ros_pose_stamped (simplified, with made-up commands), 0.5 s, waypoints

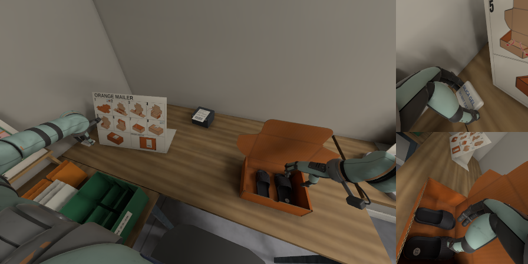R 420 -218 963, -1 0 -100, 47 88 0, 36, tips 13 15 104, 18 63 105, 3 64 105. L 331 732 915, 0 1 -100, -2 -100 -1, 51, tips 13 -8 105, 17 -72 106, 3 -73 106. Base. Camera 109 29 1426, 65 25 -71, 33 -94 -2
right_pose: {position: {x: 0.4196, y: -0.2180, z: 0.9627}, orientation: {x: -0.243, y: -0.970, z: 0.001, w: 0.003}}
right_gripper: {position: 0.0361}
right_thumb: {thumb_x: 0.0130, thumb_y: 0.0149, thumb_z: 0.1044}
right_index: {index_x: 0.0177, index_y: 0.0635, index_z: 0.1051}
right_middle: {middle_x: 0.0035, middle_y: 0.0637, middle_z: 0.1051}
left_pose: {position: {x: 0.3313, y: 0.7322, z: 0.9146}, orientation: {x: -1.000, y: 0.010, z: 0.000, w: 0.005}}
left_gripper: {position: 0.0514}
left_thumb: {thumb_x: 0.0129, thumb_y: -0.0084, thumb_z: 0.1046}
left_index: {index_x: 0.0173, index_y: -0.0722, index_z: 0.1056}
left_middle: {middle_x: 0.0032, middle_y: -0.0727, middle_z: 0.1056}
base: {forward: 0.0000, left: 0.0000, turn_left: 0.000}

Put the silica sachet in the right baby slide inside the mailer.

right_pose: {position: {x: 0.4195, y: -0.2178, z: 0.9628}, orientation: {x: -0.243, y: -0.970, z: 0.001, w: 0.003}}
right_gripper: {position: 0.0362}
right_thumb: {thumb_x: 0.0131, thumb_y: 0.0146, thumb_z: 0.1044}
right_index: {index_x: 0.0179, index_y: 0.0639, index_z: 0.1051}
right_middle: {middle_x: 0.0032, middle_y: 0.0629, middle_z: 0.1050}
left_pose: {position: {x: 0.3316, y: 0.7297, z: 0.9164}, orientation: {x: -1.000, y: 0.010, z: 0.000, w: 0.001}}
left_gripper: {position: 0.0369}
left_thumb: {thumb_x: 0.0121, thumb_y: -0.0214, thumb_z: 0.1036}
left_index: {index_x: 0.0170, index_y: -0.0638, index_z: 0.1054}
left_middle: {middle_x: 0.0033, middle_y: -0.0686, middle_z: 0.1053}
base: {forward: 0.0000, left: 0.0002, turn_left: 0.000}
